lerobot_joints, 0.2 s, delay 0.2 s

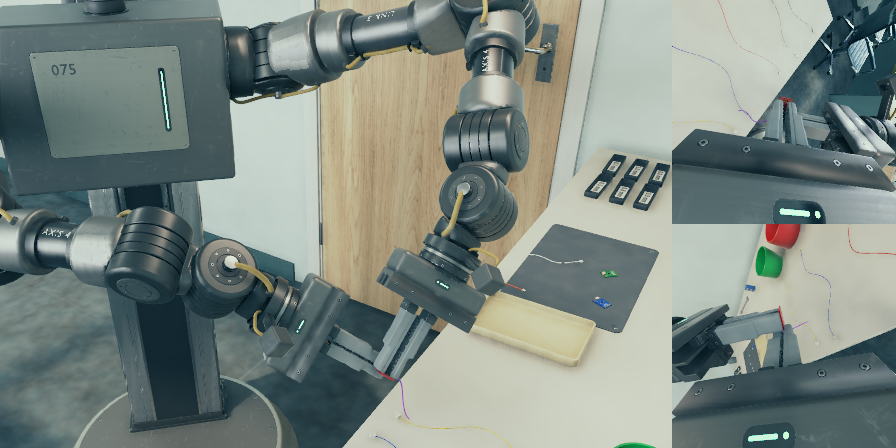R joints 72 -15 -71 54 -39 -10 -56, 595 306 129, 24 82 -52, 34 -57 -74, 2. L joints -58 130 33 97 -12 24 -41, 613 317 142, 34 -57 -74, -24 -82 52, 6. Torso joints 668. Camera 1181 144 645, -86 17 -48, 19 98 0
{"right_j1.pos": 72.4, "right_j2.pos": -15.5, "right_j3.pos": -70.9, "right_j4.pos": 54.0, "right_j5.pos": -39.3, "right_j6.pos": -10.5, "right_j7.pos": -55.6, "right_grip.pos": 2, "left_j1.pos": -58.1, "left_j2.pos": 130.1, "left_j3.pos": 32.9, "left_j4.pos": 96.6, "left_j5.pos": -12.4, "left_j6.pos": 23.9, "left_j7.pos": -40.7, "left_grip.pos": 5, "t1.pos": 668.1}

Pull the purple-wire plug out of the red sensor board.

{"right_j1.pos": 71.6, "right_j2.pos": -15.0, "right_j3.pos": -71.1, "right_j4.pos": 56.2, "right_j5.pos": -39.2, "right_j6.pos": -11.9, "right_j7.pos": -55.1, "right_grip.pos": 0, "left_j1.pos": -58.0, "left_j2.pos": 130.1, "left_j3.pos": 32.9, "left_j4.pos": 96.6, "left_j5.pos": -12.4, "left_j6.pos": 23.9, "left_j7.pos": -40.7, "left_grip.pos": 0, "t1.pos": 668.1}
